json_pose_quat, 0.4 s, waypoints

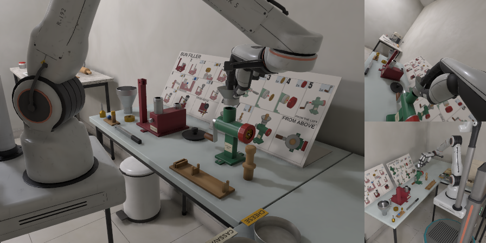R 539 -61 237, 20 51 -84, 31 78 55, 0, tips 21 56 176, 34 76 178, 9 77 177, -14 61 80, -31 59 72. Base. Camera 14 -672 435, 47 81 -35, 87 -50 0
{"arm": {"position": [0.539, -0.061, 0.237], "rotation": [0.053, 0.182, 0.941, 0.279], "gripper": 0.000, "thumb": [0.021, 0.056, 0.176], "index": [0.034, 0.076, 0.178], "middle": [0.009, 0.077, 0.177], "ring": [-0.014, 0.061, 0.080], "little": [-0.031, 0.059, 0.072]}, "base": [0.000, 0.000, 0.000]}

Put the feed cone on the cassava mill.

{"arm": {"position": [0.539, -0.061, 0.231], "rotation": [0.054, 0.181, 0.929, 0.317], "thumb": [0.023, 0.078, 0.168], "index": [0.031, 0.063, 0.173], "middle": [0.008, 0.067, 0.172], "ring": [-0.014, 0.061, 0.079]}}
